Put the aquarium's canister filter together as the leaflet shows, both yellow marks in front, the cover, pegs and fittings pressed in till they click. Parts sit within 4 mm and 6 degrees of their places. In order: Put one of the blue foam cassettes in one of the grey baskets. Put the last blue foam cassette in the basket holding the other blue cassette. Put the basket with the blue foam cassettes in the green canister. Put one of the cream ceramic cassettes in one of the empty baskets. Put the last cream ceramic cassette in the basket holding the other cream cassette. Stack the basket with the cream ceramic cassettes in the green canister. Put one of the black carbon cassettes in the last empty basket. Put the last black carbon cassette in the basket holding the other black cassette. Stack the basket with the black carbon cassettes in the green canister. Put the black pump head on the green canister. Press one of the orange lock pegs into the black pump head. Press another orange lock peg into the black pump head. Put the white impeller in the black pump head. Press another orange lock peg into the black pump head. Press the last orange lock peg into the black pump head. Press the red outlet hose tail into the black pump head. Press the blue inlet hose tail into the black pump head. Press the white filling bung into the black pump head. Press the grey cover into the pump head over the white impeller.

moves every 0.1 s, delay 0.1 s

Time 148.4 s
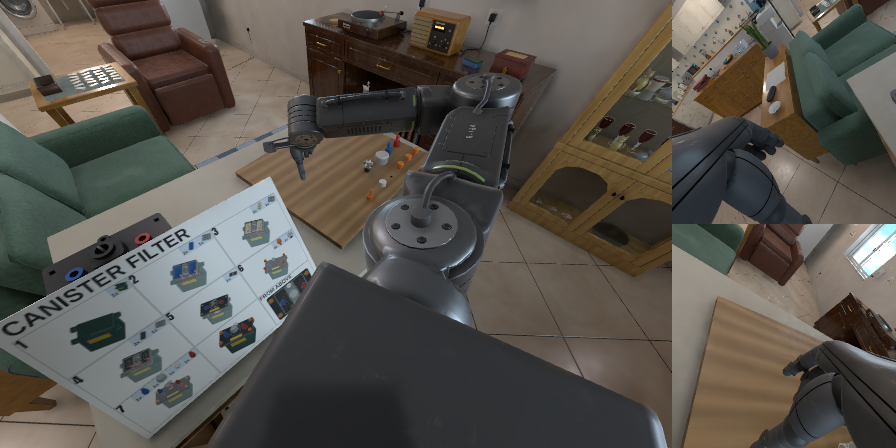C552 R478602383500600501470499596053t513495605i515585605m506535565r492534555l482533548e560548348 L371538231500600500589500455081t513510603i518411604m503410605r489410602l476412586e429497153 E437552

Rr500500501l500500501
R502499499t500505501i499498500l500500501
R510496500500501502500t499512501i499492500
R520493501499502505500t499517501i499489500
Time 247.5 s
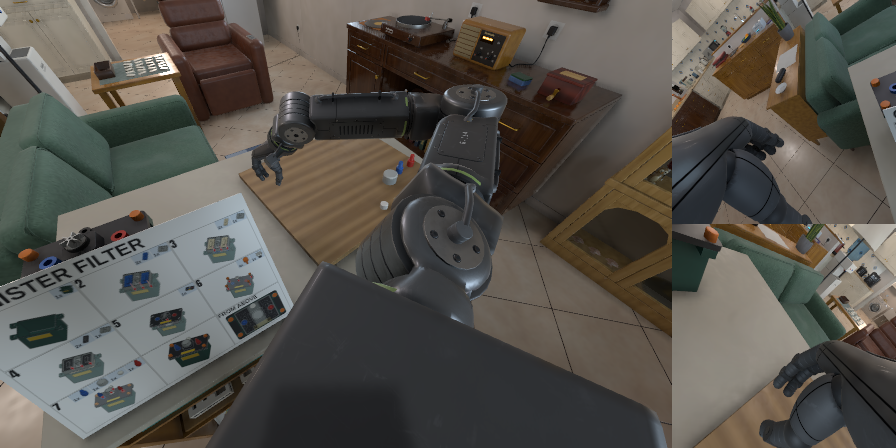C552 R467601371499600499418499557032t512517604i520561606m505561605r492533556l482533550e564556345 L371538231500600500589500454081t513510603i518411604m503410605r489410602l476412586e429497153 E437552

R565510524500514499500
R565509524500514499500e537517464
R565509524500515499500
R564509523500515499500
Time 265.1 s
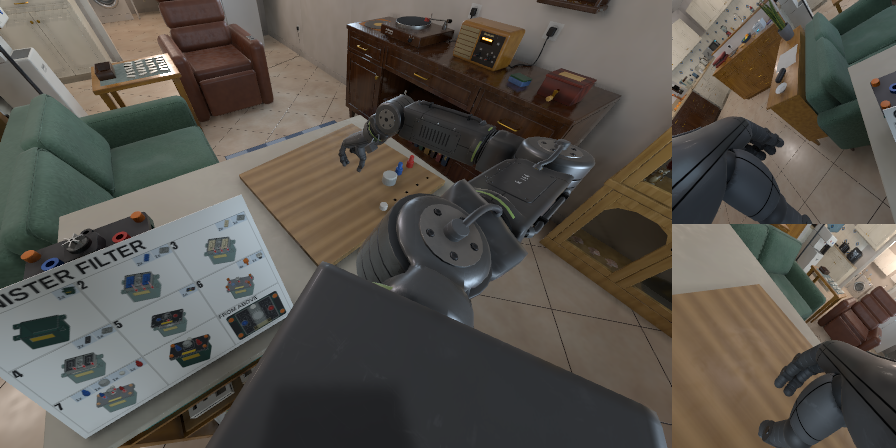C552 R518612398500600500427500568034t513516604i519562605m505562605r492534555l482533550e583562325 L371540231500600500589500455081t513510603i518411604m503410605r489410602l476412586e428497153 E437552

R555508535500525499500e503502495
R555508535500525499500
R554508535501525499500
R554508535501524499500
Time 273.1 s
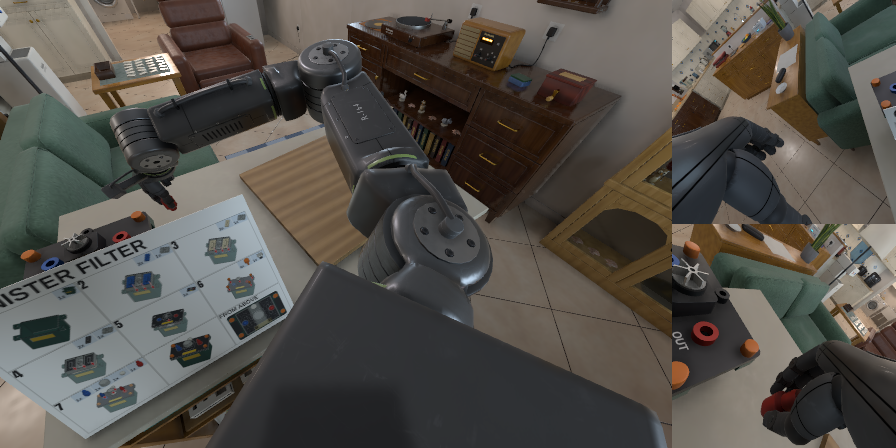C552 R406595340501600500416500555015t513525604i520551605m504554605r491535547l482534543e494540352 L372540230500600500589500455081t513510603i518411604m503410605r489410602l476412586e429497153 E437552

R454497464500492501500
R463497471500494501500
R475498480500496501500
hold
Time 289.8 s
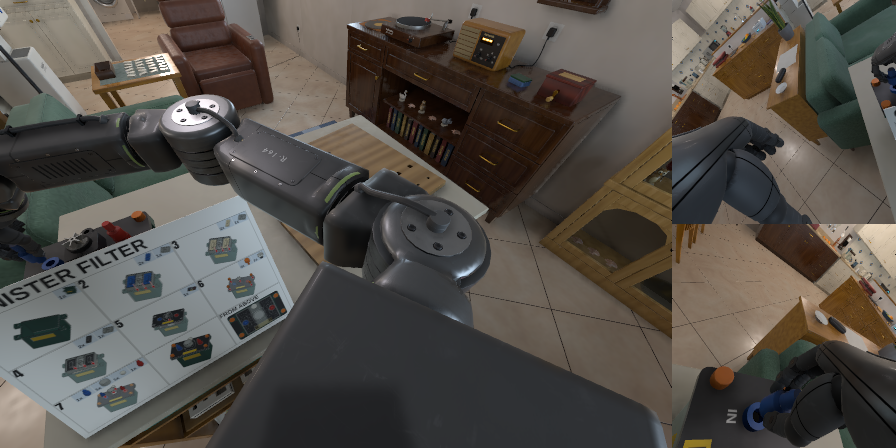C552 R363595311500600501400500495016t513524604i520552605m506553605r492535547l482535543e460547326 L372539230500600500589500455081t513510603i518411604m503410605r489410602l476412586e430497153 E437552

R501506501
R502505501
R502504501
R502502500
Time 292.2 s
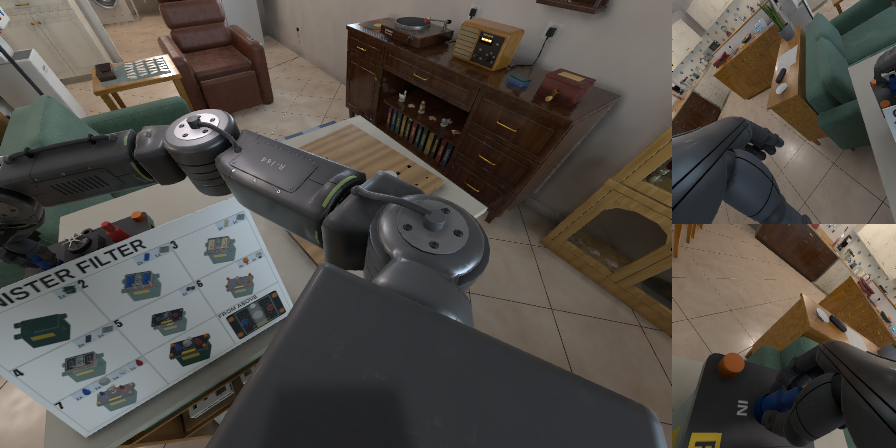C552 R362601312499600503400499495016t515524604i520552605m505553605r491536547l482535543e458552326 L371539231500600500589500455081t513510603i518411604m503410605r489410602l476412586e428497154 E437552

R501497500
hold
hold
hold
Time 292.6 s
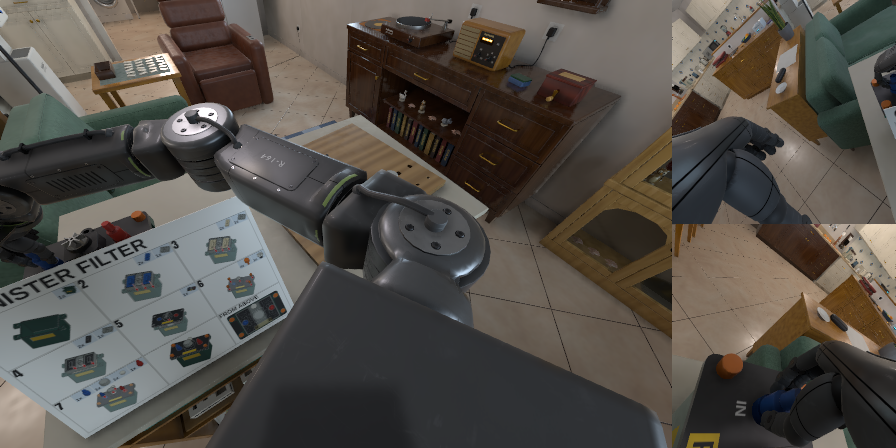C552 R363600311500600503400500495016t515524604i520552605m506552605r491536547l482535543e459550326 L372539231500600500589500455081t513510603i518411604m503410605r489410602l476412586e429497153 E437552

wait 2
Rt500515496i499493498m499493497
R502496500t500499500i500499500m500499500
R502490500i500501500m500501500
R502481500t500499500i500502500m501502500
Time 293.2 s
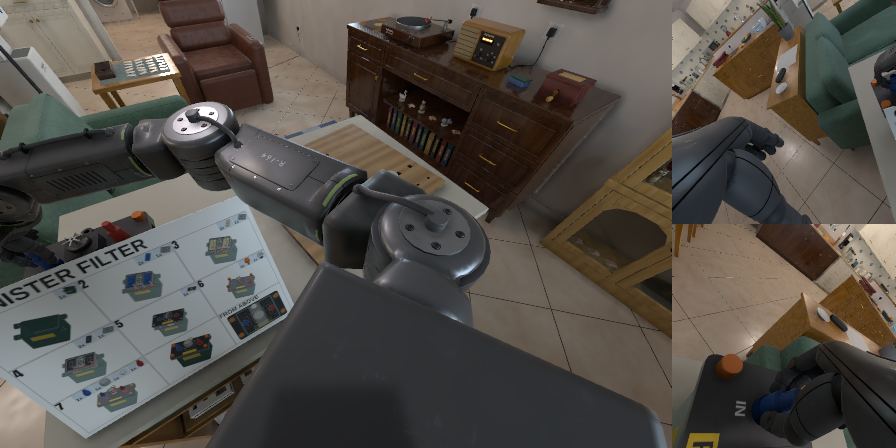C552 R363600311500600503400500495019t515522604i521553606m505554606r491536547l482535543e460549326 L372539230500600500589500455081t513510603i518411604m503410605r489410602l476412586e430497153 E437552

R502466500t500499500i500502500m500502500
R506456501t500498500i500503500m500503500
R522459508t499493500i500508500m500508500r500499503l500499503
R541468515t498495500i499508500
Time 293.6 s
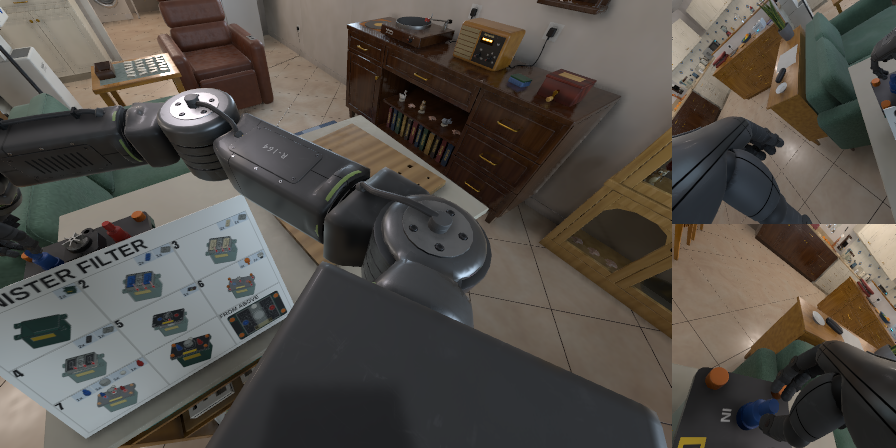C552 R365587312500600503400500495026t515519604i521557605m506558606r491536547l482535543e462544329 L372539230500600500589500455081t513510603i518411604m503410605r489410602l476412586e430497153 E437552

R557482523r500498506l501499505e548485547
R565492526r500500503l501499502e554490547
R568499526r500500503l500500501e558495543
R568503525r500500502l500500501e560501538
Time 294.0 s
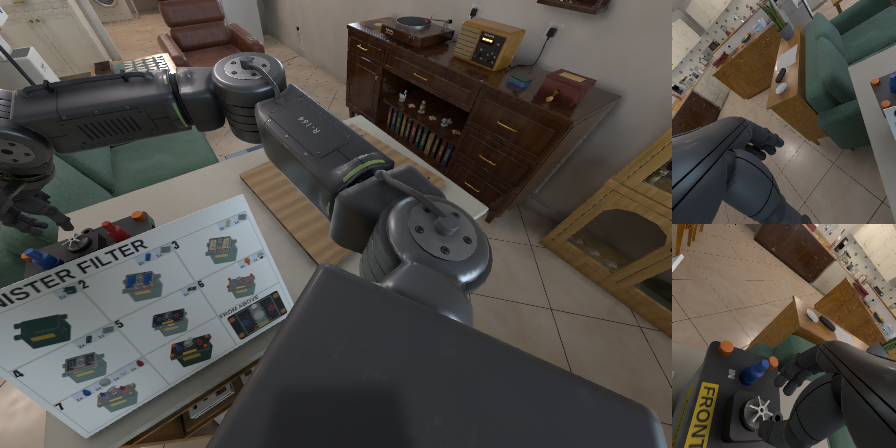C552 R384583319499600503400499495035t513516604i520563606m506563606r491535552l482533547e479539344 L372539230500600500589500454081t513510603i518411604m503410605r489410602l476412586e429497153 E437552

R567504525e560502532
R567505525r500500502
R567505525l500500501
R568506525r500500501l500500501
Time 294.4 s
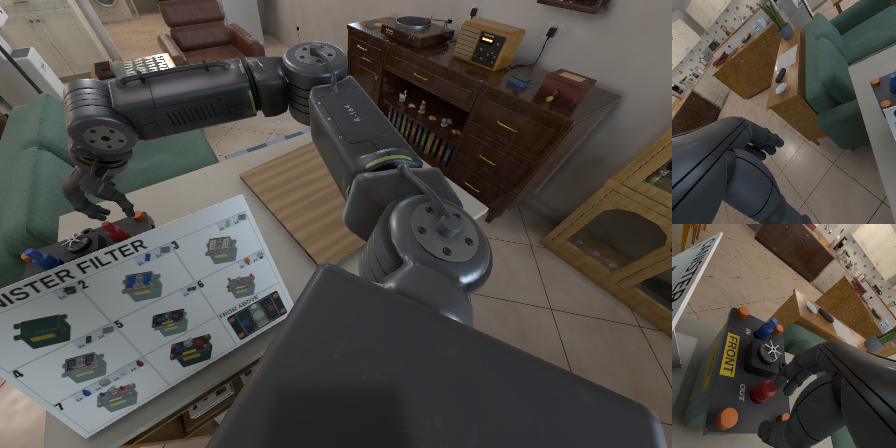C552 R406584328499600503400499495035t513516604i520563606m506563606r491534555l482533548e501541355 L372539230500600500589500454081t513510603i518411604m503410605r489410602l476412586e429497153 E437552

R567506526499500499500r500499501
R567507525l501500501
R566509525
R566510524
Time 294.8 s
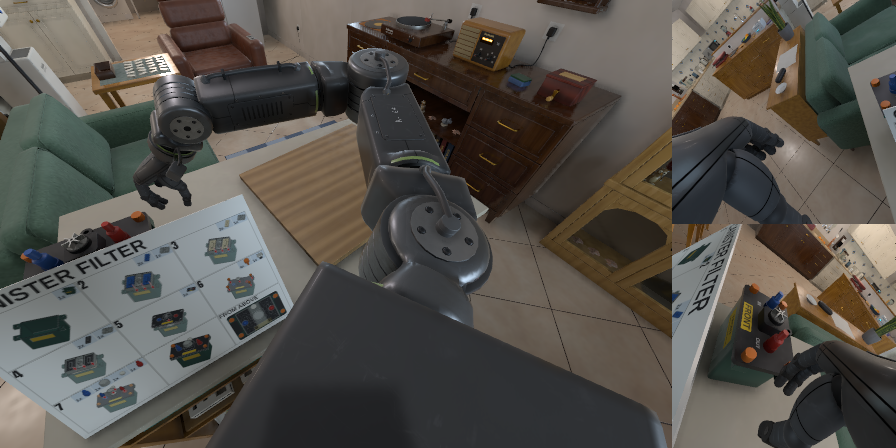C552 R428587337498600503400499495035t513516604i520563606m506563606r491534556l482533549e525545358 L371539230500600500589500454081t513510603i518411604m503410605r489410602l476412586e429497153 E437552

R566512525
R566513525
R566514525499500498500
R566515524
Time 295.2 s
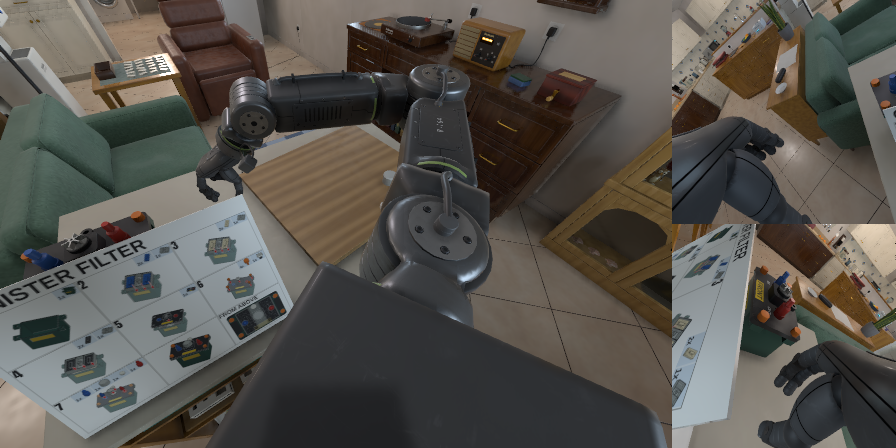C552 R450591345499600502400499495035t513516604i520563606m506563606r491534556l482533550e548549353 L371539231500600500589500454081t513510603i518411604m503410605r489410602l476412586e429497153 E437552

R565517524e560512469
R565518523
R564519523
R564520523
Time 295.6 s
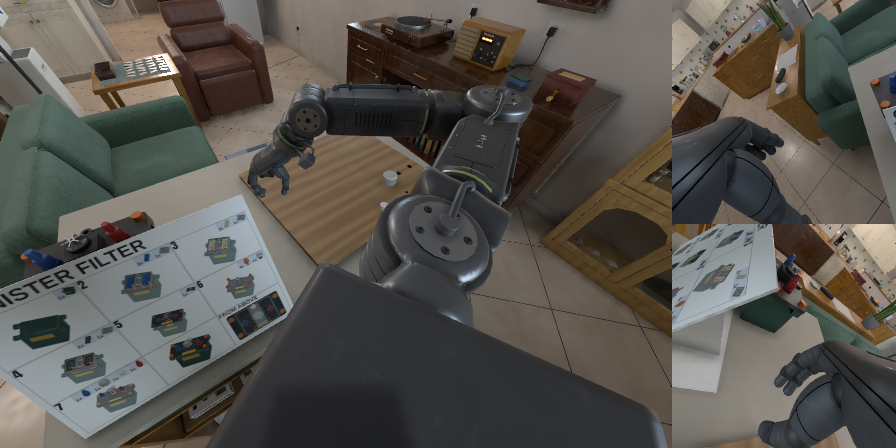C552 R472597354499600502400499495035t513516604i520563606m506563606r491534556l482533550e568553342 L371539231500600500589500454081t513510603i518411604m503410605r489410602l476412586e429497153 E437552

R564522524499500500500
R563522524e535510463
R563523524e528511466
R562523523500500499500e524511468
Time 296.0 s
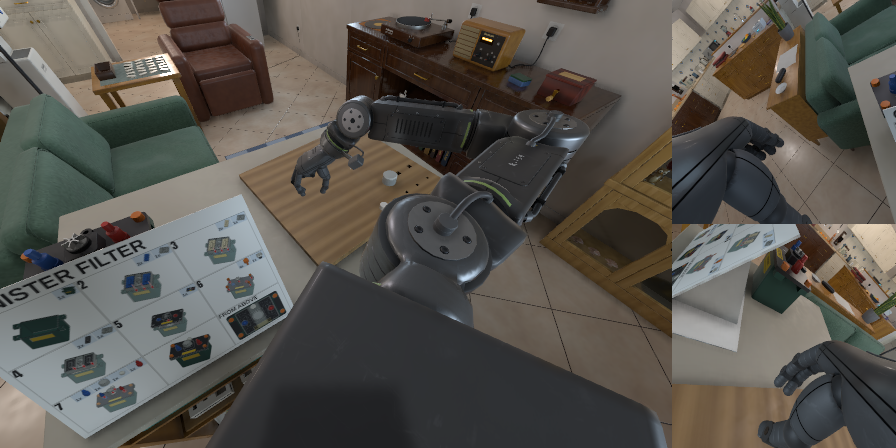C552 R493604362499600501400499495035t513516604i520563606m506563606r491534556l482533550e581556329 L371539231500600500589500455081t513510603i518411604m503410605r489410602l476412586e428497153 E437552

R562524523e519510472
R562525522
R562524523
R561523523
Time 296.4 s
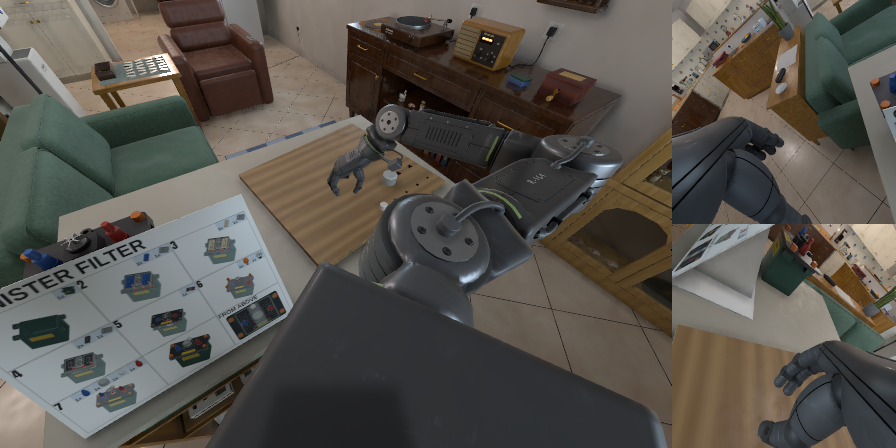C552 R514613370499600501400499495035t513516604i520563606m506563606r491534556l482533550e587559320 L371539231500600500589500455081t513510603i518411604m503410605r489410602l476412586e428497154 E437552

R559522522
R555521520500500499500
R546518517
R536514513
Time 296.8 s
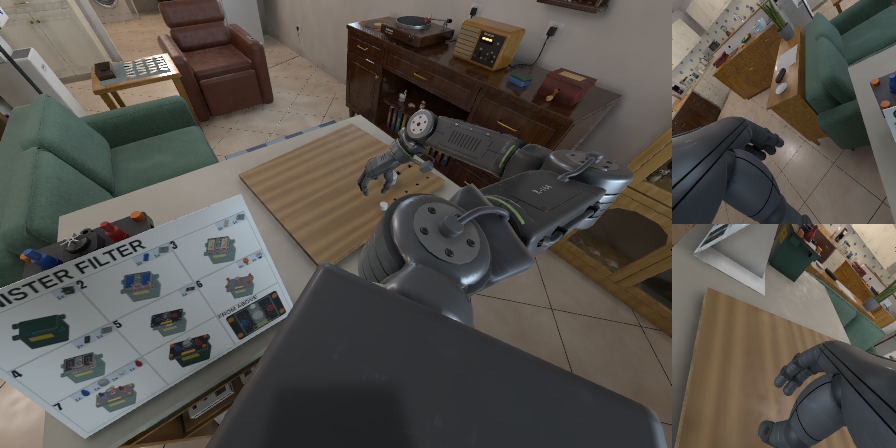C552 R533620378499600500400499495035t513516604i520563606m506563606r491534556l482533550e588562317 L371539231500600500589500455081t513510603i518411604m503410605r489410602l476412586e428497153 E437552

R522508507500500499500
hold
R503500500
hold
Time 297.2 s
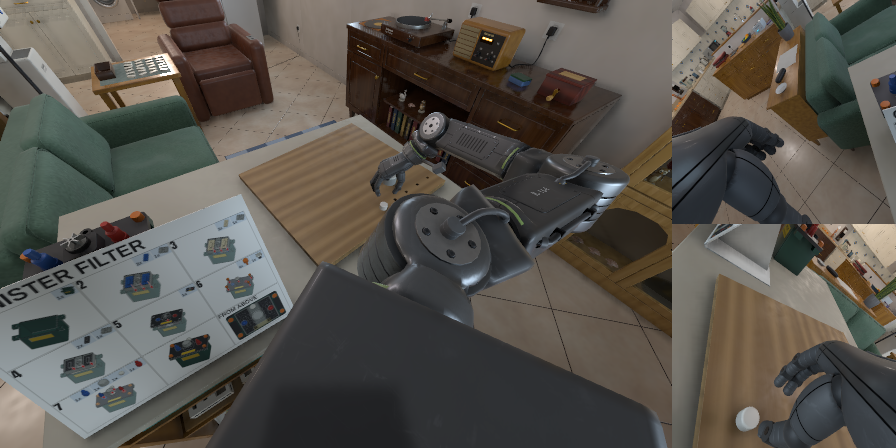C552 R538622380500600500400500495035t513516604i520563606m506563606r491534556l482533550e588563317 L371539231500600500589500455081t513510603i518411604m503410605r489410602l476412586e428497153 E437552

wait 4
R499499498
hold
hold
hold
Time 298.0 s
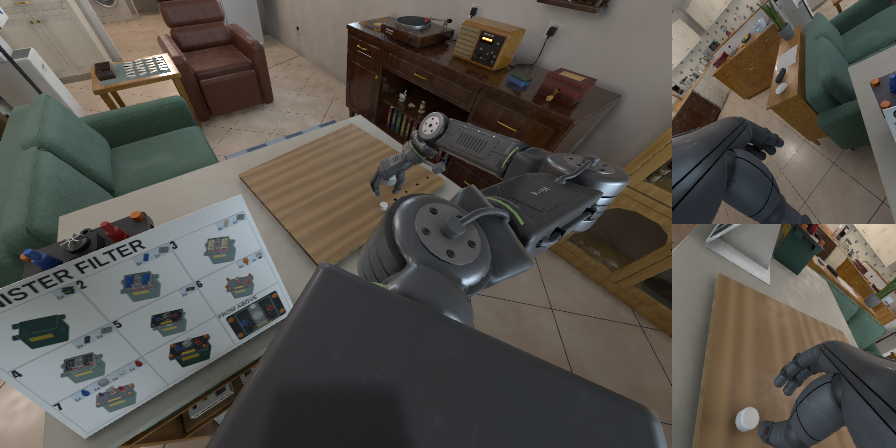C552 R538622379500600500400500495035t513516604i520563606m506563606r491534556l482533550e588563317 L371539231500600500589500455081t513510603i518411604m503410605r489410602l476412586e428497154 E437552

R502509499
R503520499
R503529499
R502533498e495516502
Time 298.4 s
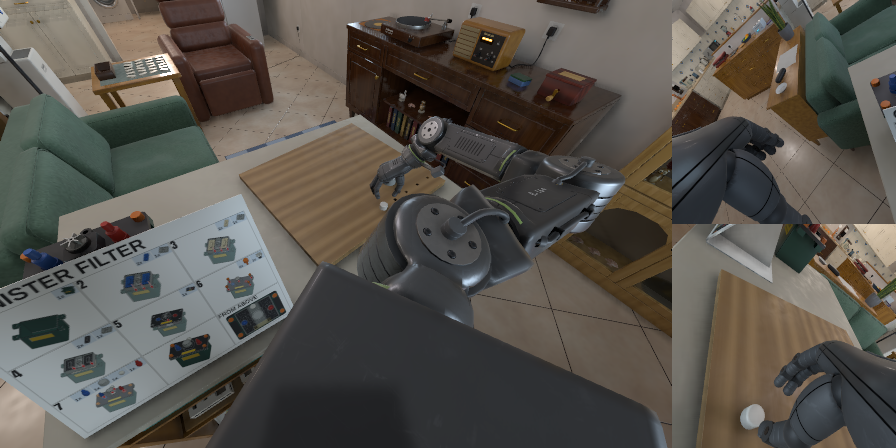C552 R539628380500600500400500495035t513516604i520563606m506563606r491534556l482533550e587565317 L371539231500600500589500455081t513510603i518411604m503410605r489410602l476412586e428497154 E437552

R501529498
R501522498
R501512499
R501505499
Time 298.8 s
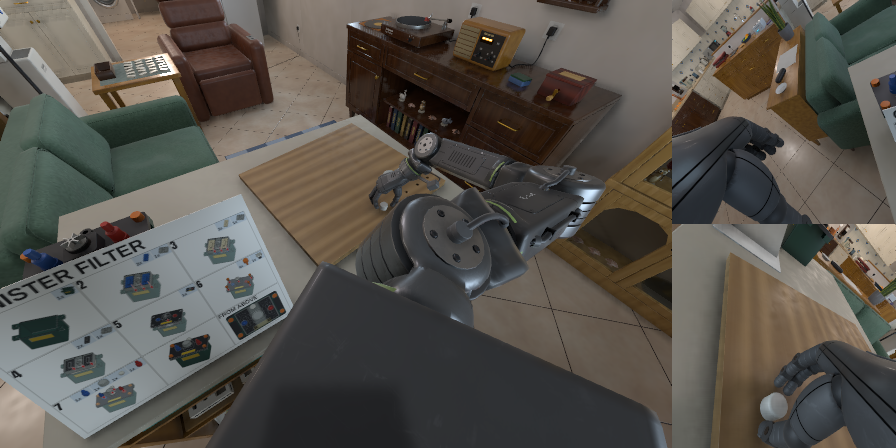C552 R539636379500600500400500495035t513516604i520563606m506563606r491534556l482533550e586569318 L371539231500600500589500455081t513510603i518411604m503410605r489410602l476412586e428497153 E437552

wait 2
R500499499
hold
Rt499505500i500494500m499494500
hold
Ri500494500m500494500
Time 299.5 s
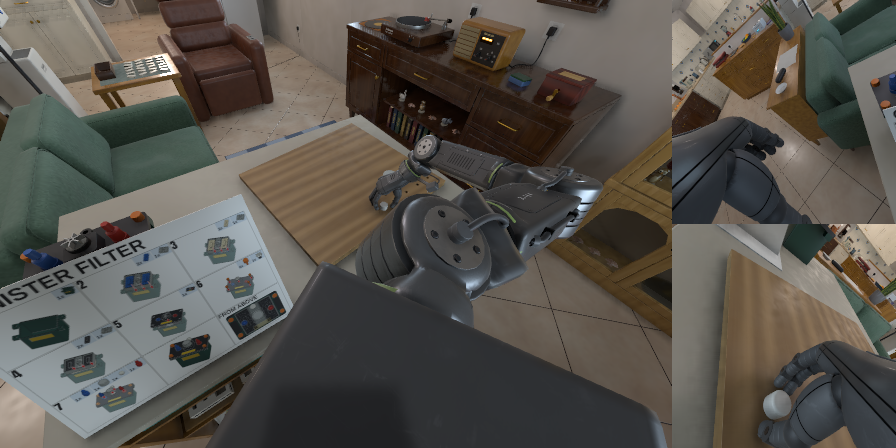C552 R539637379500600500400500495030t513518604i520560606m505560606r491534556l482533550e586569318 L371539231500600500589500455081t513510603i518411604m503410605r489410602l476412586e428497153 E437552

Rt500504500i500494500m500494500
Rt500504500i500494500m500494500
Rt500504500i500494500m500499500
Rt500502500i500499499m500500499
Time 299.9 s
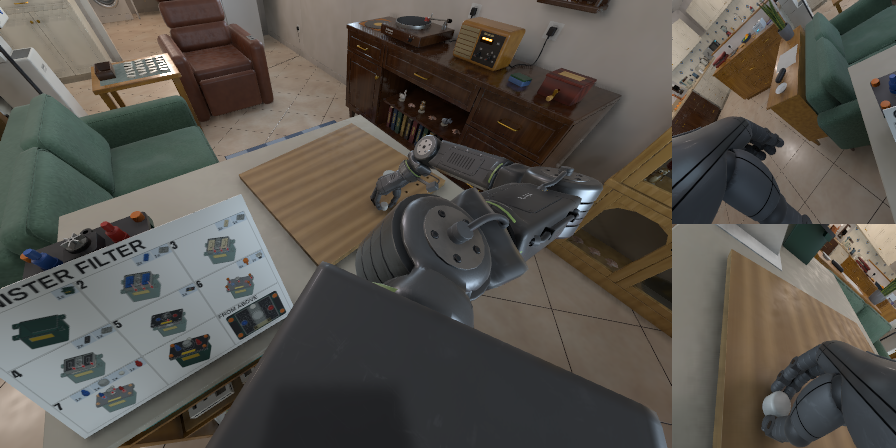C552 R539637379500600500400500495019t512522605i520554606m505554606r491534556l482533550e586569318 L371539231500600500589500455081t513510603i518411604m503410605r489410602l476412586e428497153 E437552

Rt501510497i499494498m500493497r500500499
Rt502519494i498490496m500488495r500500497l500500498
Rt502520493i498489496m499488495
R501495499i498489496
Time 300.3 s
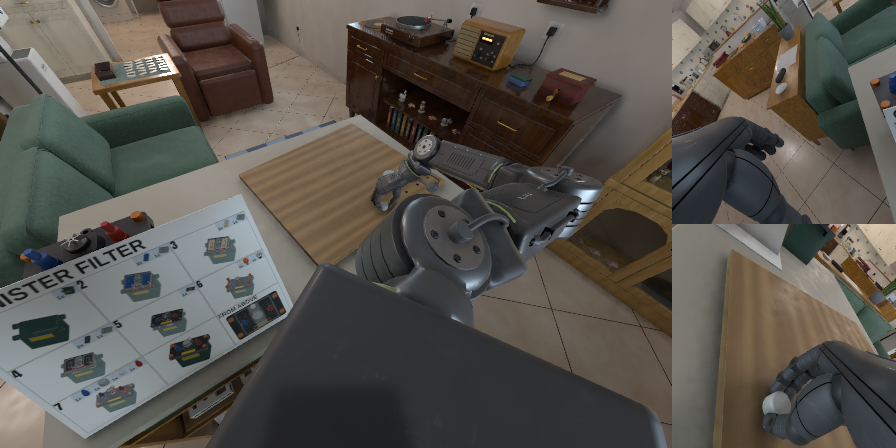C552 R539637379500600500400500495017t513524604i520552605m506554605r491534554l482533548e586569318 L371539231500600500589500455081t513510603i518411604m503410605r489410602l476412586e428497153 E437552

R501487499r500500498l501500498
R496476498r500500498
R488467497r500500498l501500498
R474463495
